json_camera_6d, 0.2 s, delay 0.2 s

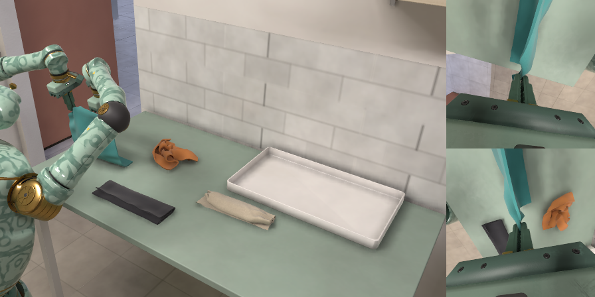R -407 -96 1650, 7 78 62, 56 -55 62, 4. L -583 -162 1751, 8 78 63, -56 55 -62, 3. Base. Camera 972, 2 -87 -50
{"right": {"position": [-0.407, -0.096, 1.650], "rotation": [-0.829, -0.300, 0.473, 0.555, -0.549, 0.625], "gripper": 0.004}, "left": {"position": [-0.583, -0.162, 1.751], "rotation": [0.827, 0.299, -0.476, -0.557, 0.555, -0.618], "gripper": 0.003}, "base": [0.000, 0.000, 0.000]}

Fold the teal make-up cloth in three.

{"right": {"position": [-0.433, -0.046, 1.636], "rotation": [-0.829, -0.301, 0.472, 0.558, -0.503, 0.659], "gripper": 0.004}, "left": {"position": [-0.610, -0.112, 1.737], "rotation": [0.828, 0.300, -0.474, -0.559, 0.512, -0.652], "gripper": 0.004}, "base": [0.000, 0.000, 0.000]}
